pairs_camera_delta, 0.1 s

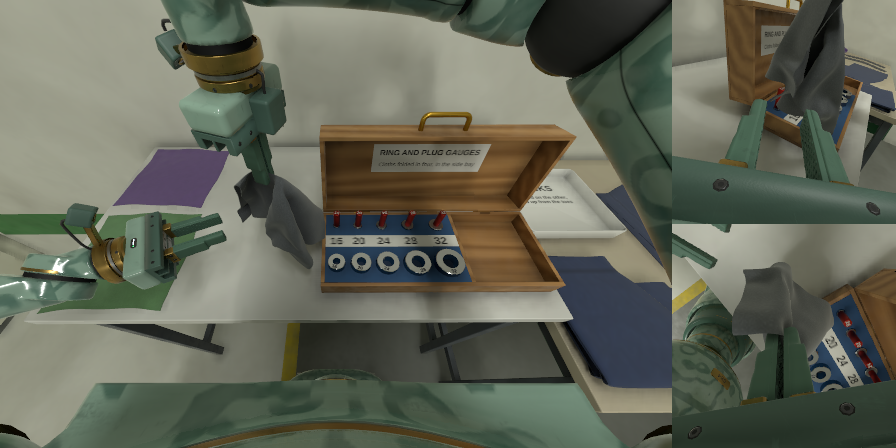R -104 -73 322, -1 59 81, 33 -76 56, 2. L -207 8 385, 90 -33 30, 44 73 -53, 30. Base. Head 0 54. Camera 478, 0 -58 -81

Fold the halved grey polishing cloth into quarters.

R: position x=+0 y=+0 z=+0 grip=+2 | L: position x=+3 y=-1 z=-3 rotation rx=-0.2 ry=-0.3 rz=-0.7 | base forward=+0 left=+0 turn_left=+0.0 | head pan=+0.1 tilt=+0.0
